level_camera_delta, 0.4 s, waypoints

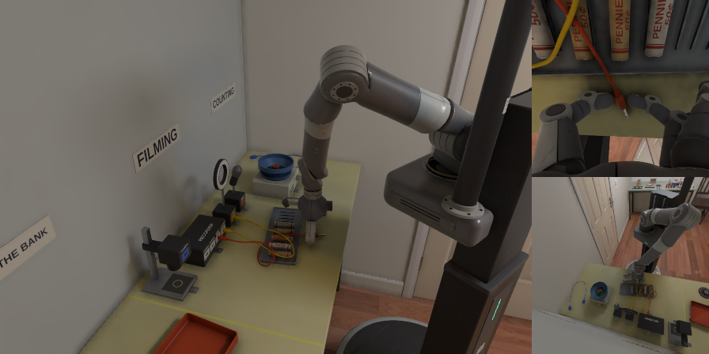R 154 830 1056, 5 100 3, 21 -4 98, 22, tips 0 -23 157, 30 125 157, 0 22 160, -30 124 157. Base. Camera 834, -1 49 87, 100 1 0

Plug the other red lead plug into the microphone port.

R500503501500500500491t500504500i500500501m500495500r500500500 B501500500
